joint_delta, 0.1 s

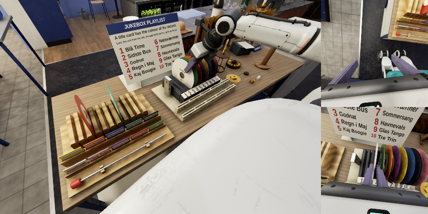R joints 90 94 -88 106 82 -65 19, 467 -523 944, 47 -5 -88, -10 -99 0, 13. L joints 123 73 -86 134 -58 108 -107, 270 280 1062, 0 0 -100, 12 -99 0, 128. Torso joints 336. Base. Head -41 49. Camera 129 -51 1302, 50 -43 -75, -65 -76 0

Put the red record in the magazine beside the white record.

R501501502500502497498500 B500500500 E500499
